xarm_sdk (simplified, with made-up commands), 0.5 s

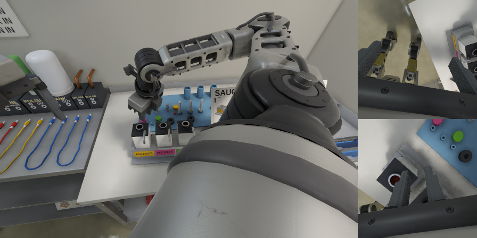R 365 -337 182, 30 -6 -95, -2 -100 6, 24. L 396 -78 335, 0 0 -100, 0 -100 0, 110. Base. Head -61 46. Camera 80 -70 541, 34 -61 -72, -87 -49 0
right.set_servo_cartesian([364.8, -337.0, 181.6, 176.6, -17.6, 0.2])
right.set_gripper_position(184)
left.set_servo_cartesian([396.2, -77.6, 334.6, 179.9, 0.0, 0.1])
left.set_gripper_position(850)
base.move(0.0, 0.0, 0.0)
head.move(-60.6, 45.7)

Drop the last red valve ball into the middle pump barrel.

right.set_servo_cartesian([367.5, -447.4, 115.4, 175.5, -7.7, 18.9])
left.set_servo_cartesian([396.1, -77.9, 334.6, 180.0, 0.0, 0.1])
